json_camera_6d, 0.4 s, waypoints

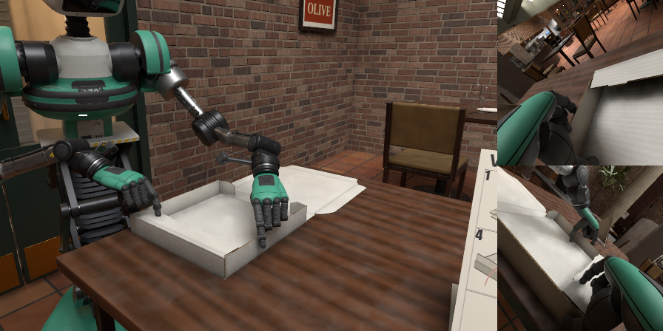R -243 113 827, 33 93 18, 90 -25 -37, 35, tips 17 12 124, 14 84 126, 5 40 64, -10 38 59, -21 38 54. L 28 152 758, 2 100 2, -2 -2 100, 47, tips 15 -5 123, 15 -91 126, 6 -44 74, -10 -40 66, -21 -39 59. Base. Camera 1182, 0 -95 -30
{"right": {"position": [-0.243, 0.113, 0.827], "rotation": [0.294, -0.284, 0.912, 0.897, -0.247, -0.366], "gripper": 0.035, "thumb": [0.017, 0.012, 0.124], "index": [0.014, 0.084, 0.126], "middle": [0.005, 0.040, 0.064], "ring": [-0.010, 0.038, 0.059], "little": [-0.021, 0.038, 0.054]}, "left": {"position": [0.028, 0.152, 0.758], "rotation": [-1.000, 0.016, -0.019, -0.019, -0.022, 1.000], "gripper": 0.047, "thumb": [0.015, -0.005, 0.123], "index": [0.015, -0.091, 0.126], "middle": [0.006, -0.044, 0.074], "ring": [-0.010, -0.040, 0.066], "little": [-0.021, -0.039, 0.059]}, "base": [0.000, 0.000, 0.000]}

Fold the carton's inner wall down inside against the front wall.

{"right": {"position": [-0.252, 0.126, 0.825], "rotation": [0.049, -0.300, 0.953, 0.954, -0.268, -0.133], "gripper": 0.022, "thumb": [0.016, 0.014, 0.124], "index": [0.014, 0.081, 0.126], "middle": [0.005, 0.041, 0.064], "ring": [-0.010, 0.038, 0.059], "little": [-0.021, 0.038, 0.055]}, "left": {"position": [0.026, 0.173, 0.765], "rotation": [-1.000, 0.009, -0.016, -0.016, -0.009, 1.000], "gripper": 0.054, "thumb": [0.018, 0.002, 0.123], "index": [0.015, -0.091, 0.126], "middle": [0.006, -0.044, 0.074], "ring": [-0.010, -0.040, 0.066], "little": [-0.022, -0.039, 0.059]}, "base": [0.000, 0.000, 0.000]}
